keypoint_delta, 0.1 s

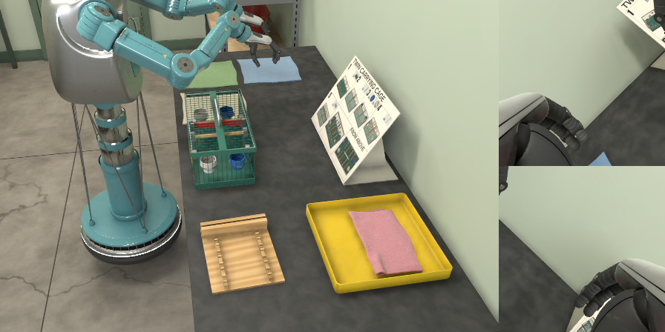R 59 833 1767, 21 98 3, 96 -21 18, 49, tips 15 15 124, 21 79 125, 4 79 125. L 31 835 1955, 20 98 2, -97 20 -11, 48, tips 15 -15 124, 21 -78 125, 4 -79 125. Base. Camera 1855, 0 60 80, 100 1 0

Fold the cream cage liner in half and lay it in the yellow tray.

R458516492494500496503500498t500500500i499501500m500500500 L460515488492500500502500500t500500499i500500501m500500499
